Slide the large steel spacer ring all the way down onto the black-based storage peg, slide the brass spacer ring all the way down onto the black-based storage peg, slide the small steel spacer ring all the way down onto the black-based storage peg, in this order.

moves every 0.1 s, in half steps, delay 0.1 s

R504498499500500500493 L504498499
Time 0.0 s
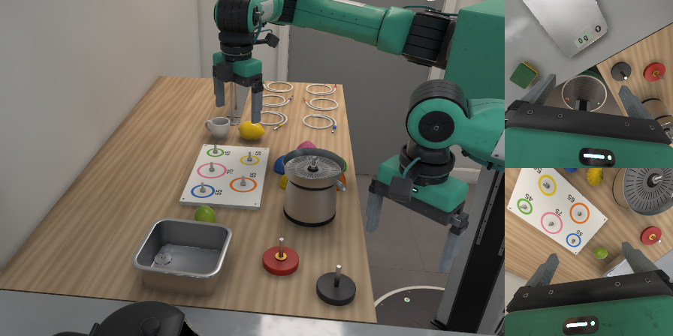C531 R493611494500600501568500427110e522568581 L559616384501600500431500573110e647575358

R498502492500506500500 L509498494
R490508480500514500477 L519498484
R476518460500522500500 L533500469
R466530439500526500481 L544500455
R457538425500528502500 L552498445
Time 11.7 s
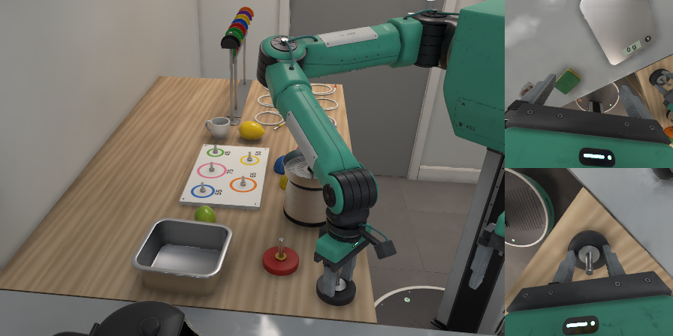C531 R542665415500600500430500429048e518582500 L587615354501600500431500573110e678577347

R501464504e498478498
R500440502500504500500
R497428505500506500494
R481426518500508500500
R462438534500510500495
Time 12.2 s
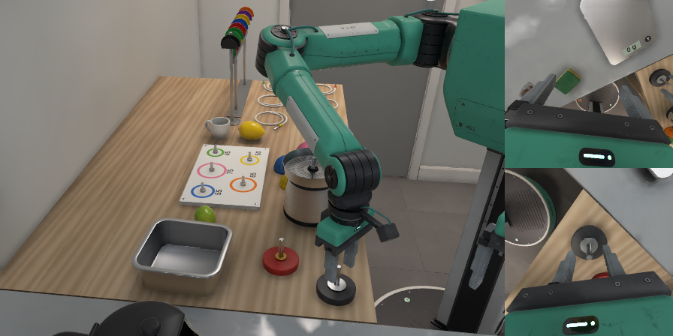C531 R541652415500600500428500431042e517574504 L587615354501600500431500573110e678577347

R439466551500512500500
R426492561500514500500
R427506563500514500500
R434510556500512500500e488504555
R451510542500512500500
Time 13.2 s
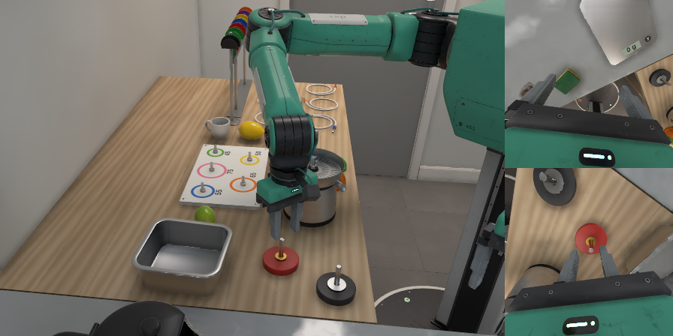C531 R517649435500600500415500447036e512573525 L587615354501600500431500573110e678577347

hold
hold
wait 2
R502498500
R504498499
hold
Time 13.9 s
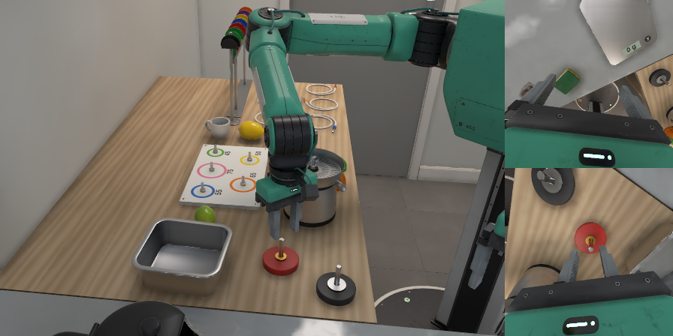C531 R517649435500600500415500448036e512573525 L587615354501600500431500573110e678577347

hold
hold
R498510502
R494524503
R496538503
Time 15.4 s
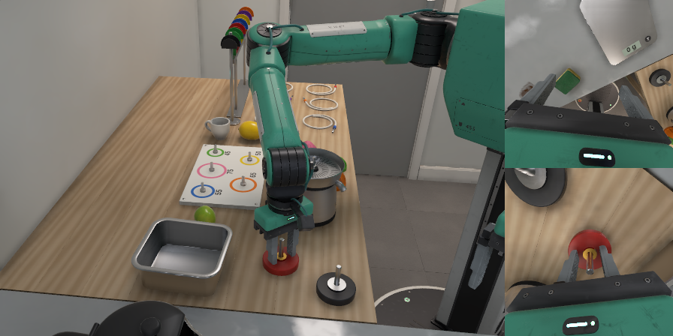C531 R516665435500600500415500448036e512581523 L587615354501600500431500573110e678577347

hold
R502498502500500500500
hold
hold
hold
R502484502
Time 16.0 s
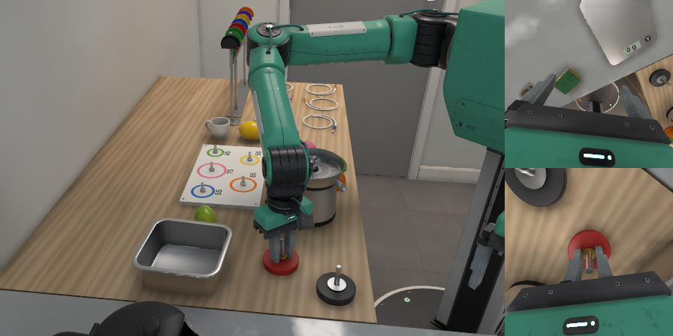C531 R516665435500600500415500448023e512581523 L587615354501600500431500573110e678577347

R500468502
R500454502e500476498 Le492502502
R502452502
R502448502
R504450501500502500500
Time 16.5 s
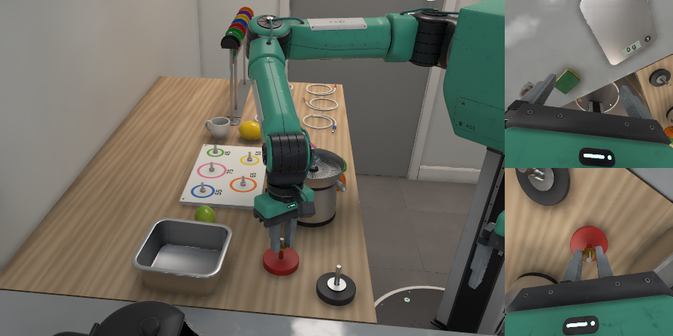C531 R516656435500600500415500448024e512575525 L587615354501600500431500573110e678577347

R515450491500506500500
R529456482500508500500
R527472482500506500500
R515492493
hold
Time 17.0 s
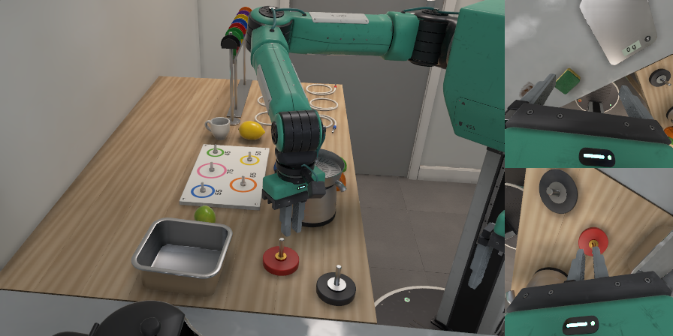C531 R521646432500600500412500452014e512572522 L587615354501600500431500573110e678577347

hold
R501498504500500500522
R493502507
R486506513
R481514516
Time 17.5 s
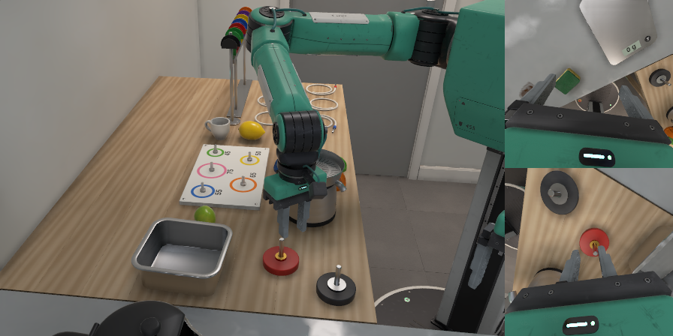C531 R520646432500600500412500452037e512572523 L587615354501600500431500573110e678577347

R481524516
R486536511
R493546507
R498552502
R502552502
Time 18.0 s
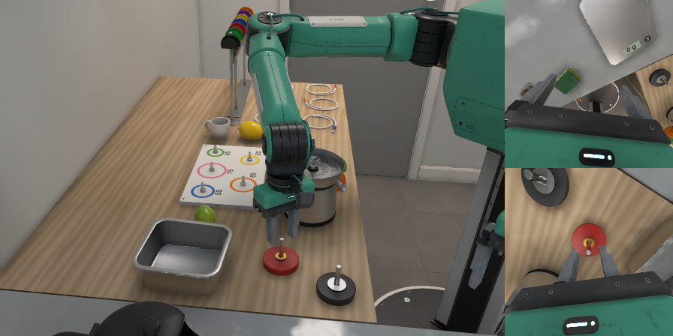C531 R516654435500600500412500452036e511576525 L587615354501600500431500573110e678577347

R502542502
R502526502
R502516502
R502508502
R500502500
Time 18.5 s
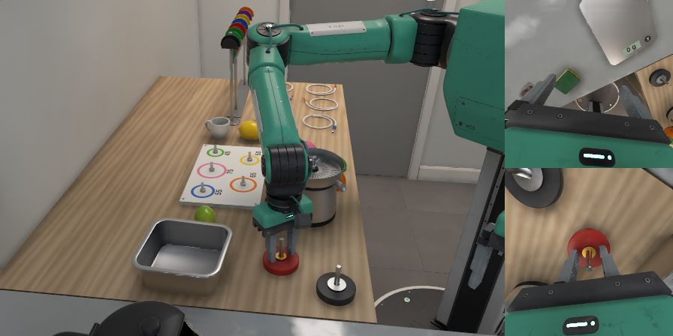C531 R516665435500600500412500452036e512581524 L587615354501600500431500573110e678577347

R500500500
hold
R502498502500500500478
hold
hold
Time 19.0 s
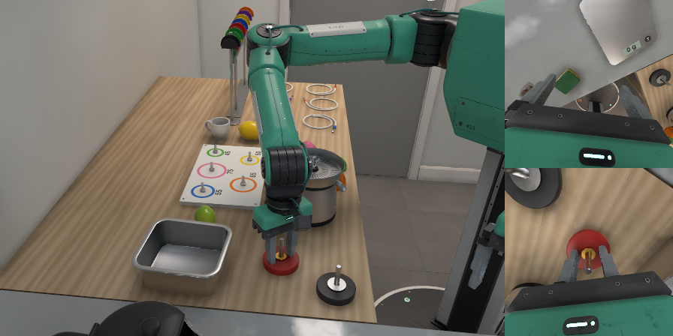C531 R516665435500600500412500452023e512582524 L587615354501600500431500573110e678577347

hold
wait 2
R500482502
R500466502
R502456502
R502452502e500476502
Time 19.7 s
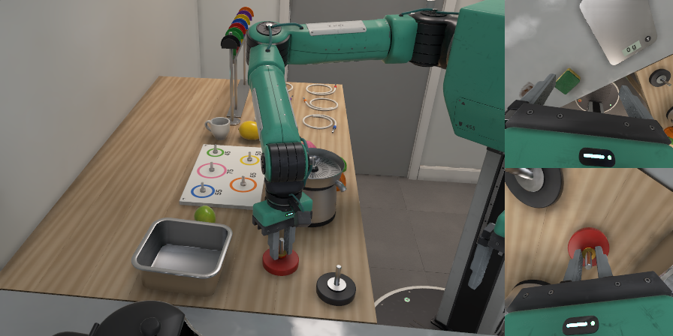C531 R515662435500600500412500452023e512580524 L587615354501600500431500573110e678577347

R502450502e500472502
R504448501500502500500
R515450493500506500500
R531454482500508500500
R556472463500510500500
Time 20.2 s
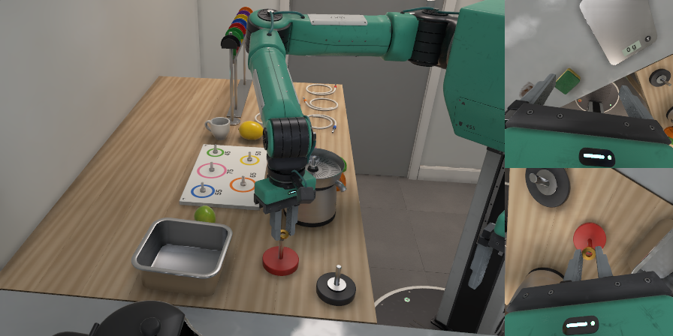C531 R518648434500600499411500455023e512572524 L587615354501600500431500573110e678577347

R577492446500512500500
R583502443500512500500
R577502448500514500500
R558500462500514500500
R540500476500512500500e513496461
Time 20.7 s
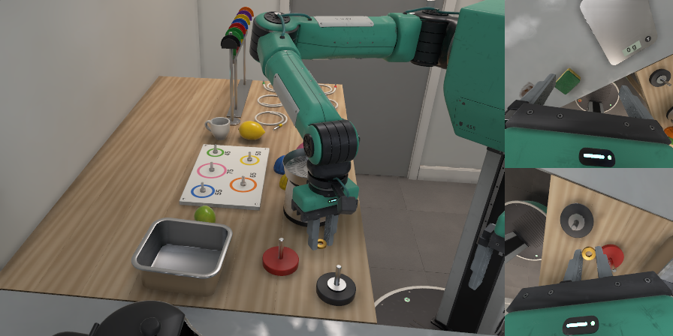C531 R535646421500600500407500464023e515572510 L587615354501600500431500573110e678577347

R522500488500510498500
R511498494498510498500
R506498499
hold
hold
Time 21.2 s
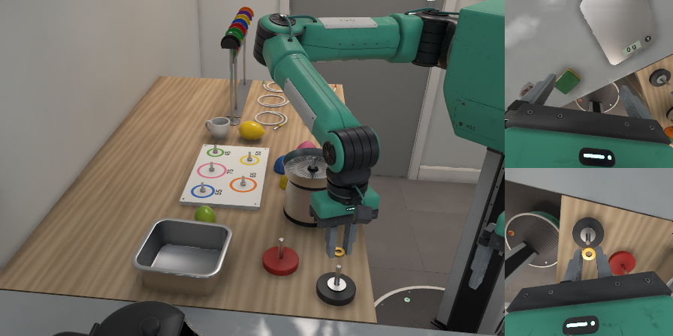C531 R541646417500600499404500473023e516572505 L587615354501600500431500573110e678577347

hold
hold
hold
R499498504
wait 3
R503508495
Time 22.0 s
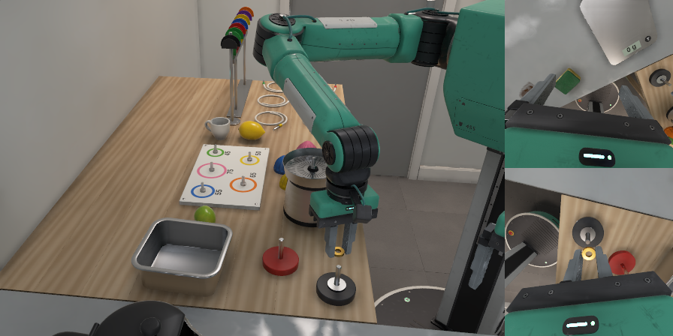C531 R540646417500600499404500473023e516572505 L587615354501600500431500573110e678577347

R504516491
R504518491
R501516496
R502514500
R502512502
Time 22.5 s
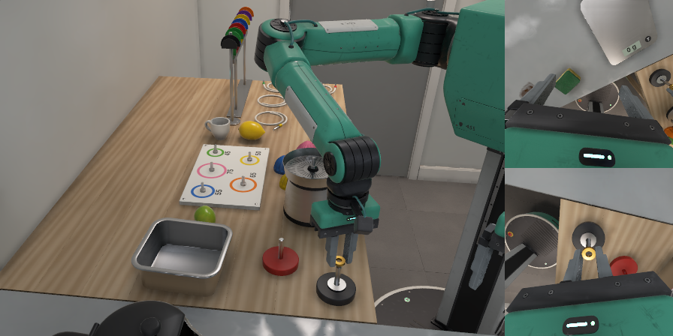C531 R541651415500600500404500473023e517574503 L587615354501600500431500573110e678577347

R501510504
R501510504
R500512502
R500516502
R500526502
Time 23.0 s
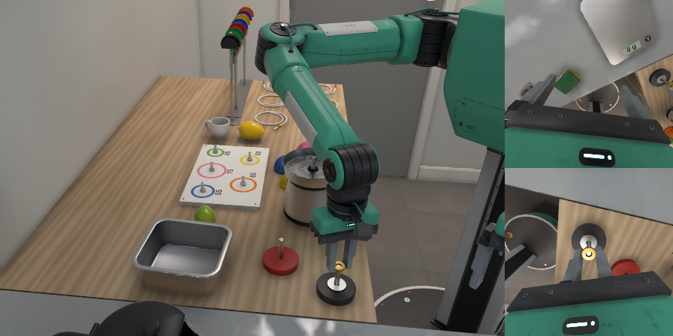C531 R541655415500600499404500472023e517576502 L587615354501600500431500573110e678577347

R500532502
R500536502
R500532502
R501522504
R501512504
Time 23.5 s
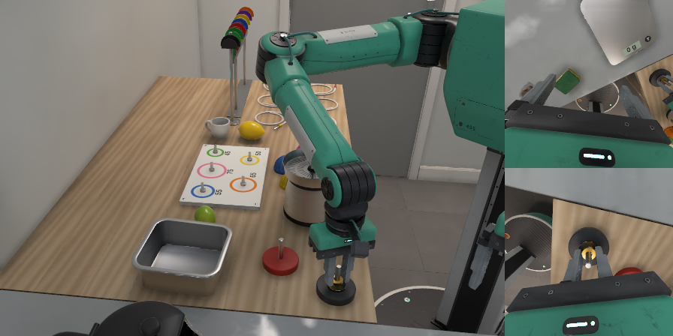C531 R541663415500600500404500472023e517581501 L587615354501600500431500573110e678577347

hold
hold
hold
R500498502500500500513
hold
hold
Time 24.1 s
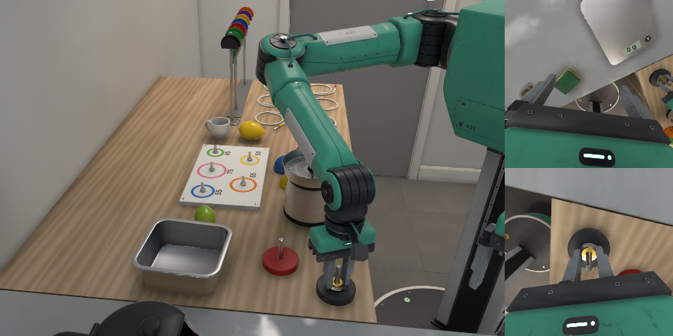C531 R541664415500600499404500472036e517581501 L587615354501600500431500573110e678577347

hold
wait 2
R500482502
R500462502
R500438502500504500500
R495426505500508500500
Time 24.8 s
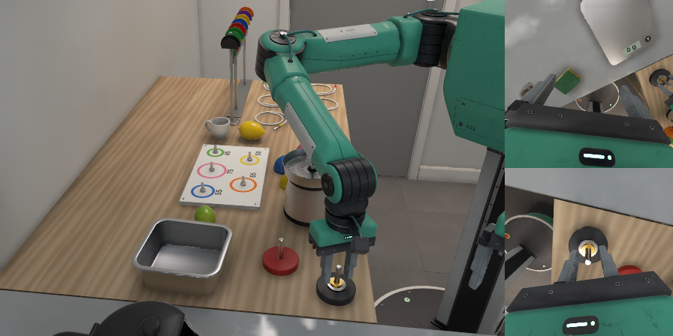C531 R541659415500600499404500473036e517579502 L587615354501600500431500573110e678577347

R469430506498510500500
R439448510498510500500e493472526
R411470513496512501500
R397490514496512501500
R391500515496514499500
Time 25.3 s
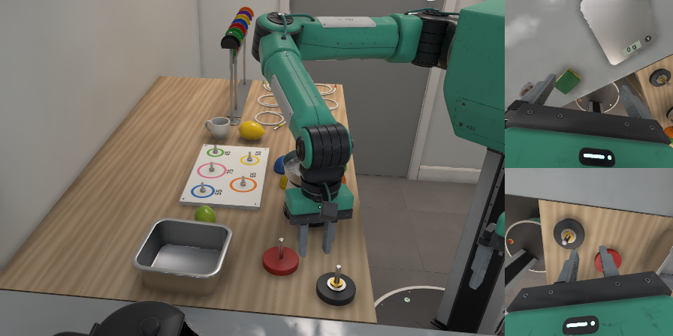C531 R523645417500600497401499484036e515572510 L587615354501600500431500573110e678577347

R393500515496514499500
R393498515496514501500
R397500514496514501500
R395500515496514501500
R395500515496514503500
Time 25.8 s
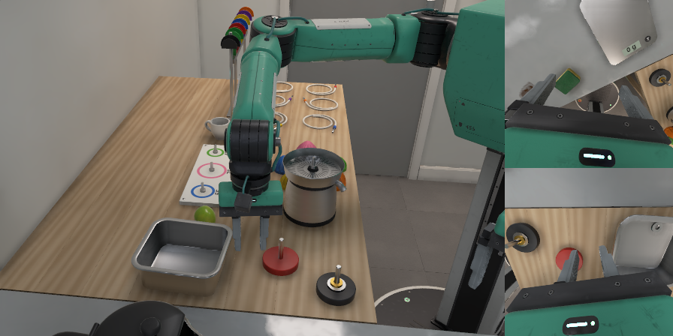C531 R497646421500600494400500496036e513575514 L587615354501600500431500573110e678577347

R395500515496516503500
R394500513496516501500
R403504513496514501500
R417510512496512501500
R436510508496512503500
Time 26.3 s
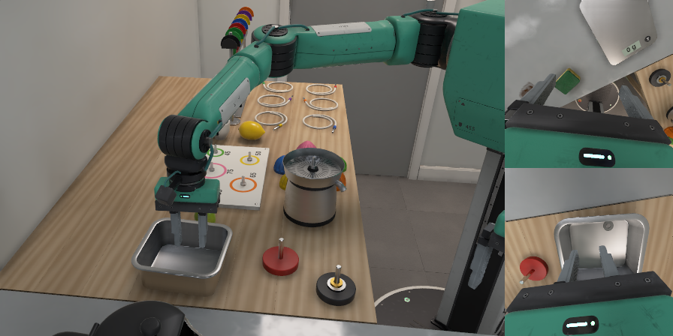C531 R469647424499600491400500509036e514579511 L587615354501600500431500573110e678577347

R458510506496512503500
R476506503496510503500
R490502502496508501500
R498500502498506500500
hold
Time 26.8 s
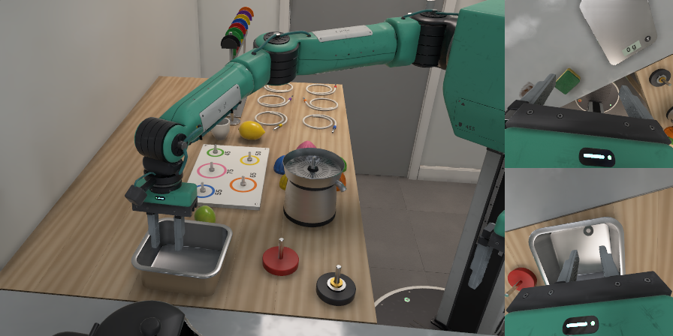C531 R460650425498599488402500519036e515582507 L587615354501600500431500573110e678577347

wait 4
R504496501
hold
hold
hold
R500512492
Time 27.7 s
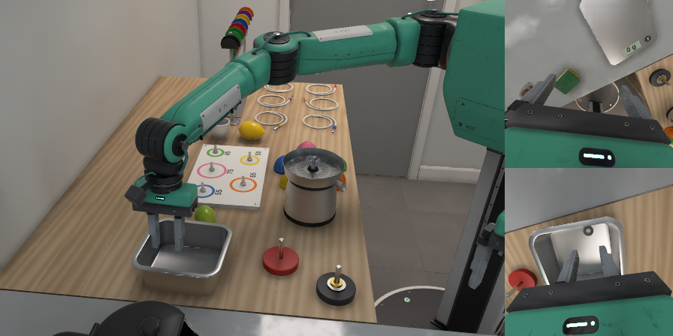C531 R460650425498599488402500519036e515582507 L587615354501600500431500573110e678577347

R498526482
R500538478
R498540480
R499542486
R501540494
